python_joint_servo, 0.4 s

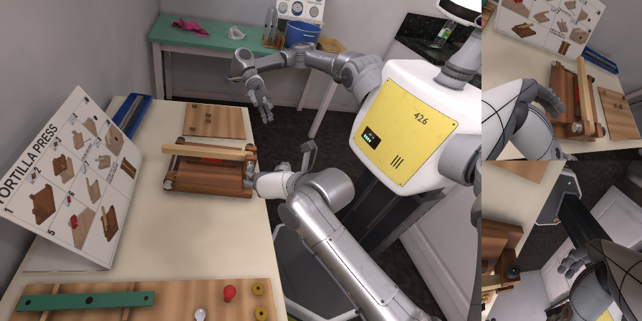R joints -16 76 3 109 -43 87 -45, 357 -325 194, 26 97 -3, -69 16 -71, 68, tips 12 9 134, 26 93 135, 7 94 135, -11 44 71. L joints 58 50 -56 117 -99 48 -88, 452 -53 196, -44 -78 -44, -86 22 47, 69, tips 12 -9 134, 26 -94 135, 7 -93 135, -11 -44 71. Torso joints 685. Base. Camera 751 352 663, -34 -65 -68, -93 33 15
right.servo_j([-0.280, 1.330, 0.053, 1.909, -0.750, 1.513, -0.778])
right.gripper.move(0.068)
right.move_thumb(0.012, 0.009, 0.134)
right.move_index(0.026, 0.093, 0.135)
right.move_middle(0.007, 0.094, 0.135)
right.move_ring(-0.011, 0.044, 0.071)
left.servo_j([1.008, 0.880, -0.973, 2.046, -1.721, 0.830, -1.536])
left.gripper.move(0.069)
left.move_thumb(0.012, -0.009, 0.134)
left.move_index(0.026, -0.094, 0.135)
left.move_middle(0.007, -0.093, 0.135)
left.move_ring(-0.011, -0.044, 0.071)
torso.move(0.685)
base.move(0.000, 0.000, 0.000)

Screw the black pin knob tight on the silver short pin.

finish()
